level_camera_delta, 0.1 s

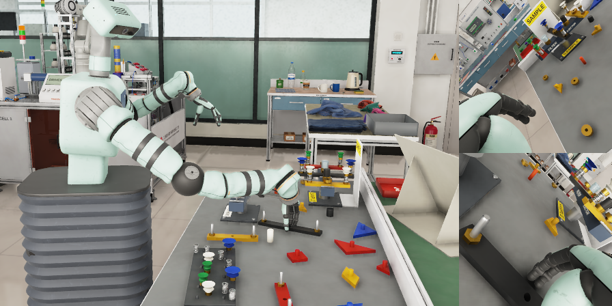R 195 568 1428, 0 100 0, 45 0 89, 43, tips 13 12 104, 20 67 105, 6 67 105. L -92 343 1983, 0 100 0, -100 0 4, 81, tips 13 10 103, 18 -89 104, 3 -90 105. Base. Camera 1382, 0 23 97, 100 -1 0

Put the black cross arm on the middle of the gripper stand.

R500500500500500500492t500506500i500495500m500495500 L500500500 B500500500
